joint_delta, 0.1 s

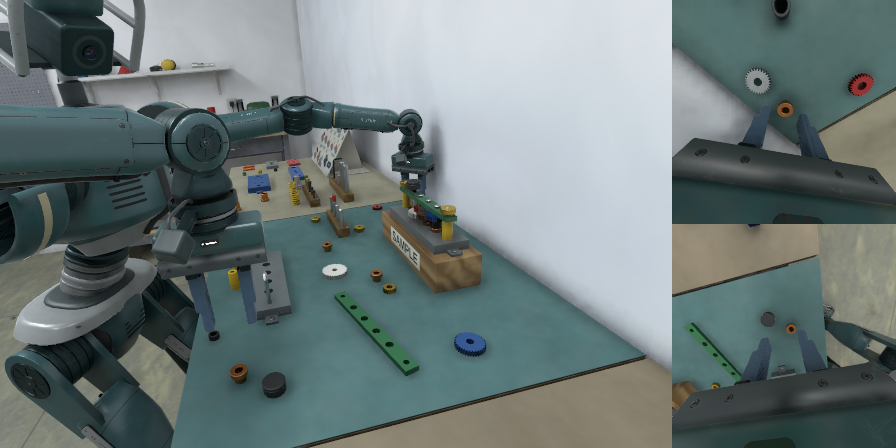R joints 130 58 -125 119 -72 81 -58, 386 -253 128, 0 0 -100, -93 -38 0, 38. L joints 97 35 -119 34 -71 77 -126, 620 451 44, 6 9 -99, -84 54 0, 39. Torso joints 346. Base. Camera 595 -593 384, -19 91 -37, 98 17 -8

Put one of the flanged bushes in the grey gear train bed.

L490503500507498488504500 B500500500
